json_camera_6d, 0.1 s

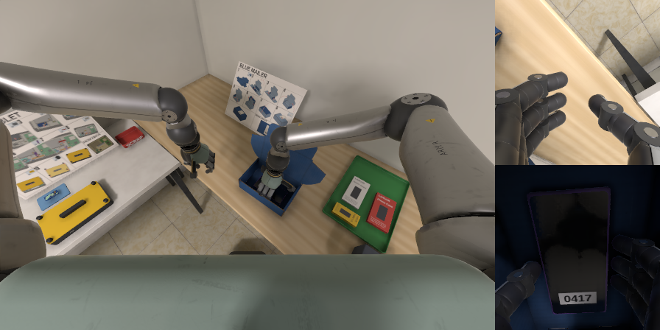R 103 106 743, 0 55 83, -61 66 -44, 72, tips 0 -47 145, 23 43 147, 0 42 147, -23 42 147. L -178 2 651, -2 41 91, -100 2 -3, 22, tips 0 21 145, 23 -19 147, 0 -19 147, -23 -19 147. Base. Head 0 56. Camera 697, 0 -56 -83
{"right": {"position": [0.103, 0.106, 0.743], "rotation": [0.795, 0.505, -0.336, -0.607, 0.665, -0.436], "gripper": 0.072, "thumb": [0.000, -0.047, 0.145], "index": [0.023, 0.043, 0.147], "middle": [0.000, 0.042, 0.147], "ring": [-0.023, 0.042, 0.147]}, "left": {"position": [-0.178, 0.002, 0.651], "rotation": [0.030, 0.913, -0.407, -0.999, 0.020, -0.028], "gripper": 0.022, "thumb": [0.000, 0.021, 0.145], "index": [0.023, -0.019, 0.147], "middle": [0.000, -0.019, 0.147], "ring": [-0.023, -0.019, 0.147]}, "base": [0.000, 0.000, 0.000], "head": [-0.002, 0.977]}

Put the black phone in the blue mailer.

{"right": {"position": [0.103, 0.105, 0.743], "rotation": [0.795, 0.505, -0.336, -0.607, 0.665, -0.436], "gripper": 0.082, "thumb": [0.000, -0.052, 0.145], "index": [0.023, 0.048, 0.147], "middle": [0.000, 0.047, 0.147], "ring": [-0.023, 0.049, 0.147]}, "left": {"position": [-0.178, 0.002, 0.651], "rotation": [0.030, 0.913, -0.407, -0.999, 0.020, -0.029], "gripper": 0.022, "thumb": [0.000, 0.021, 0.145], "index": [0.023, -0.019, 0.147], "middle": [0.000, -0.019, 0.147], "ring": [-0.023, -0.019, 0.147]}, "base": [0.000, 0.000, 0.000], "head": [-0.002, 0.977]}
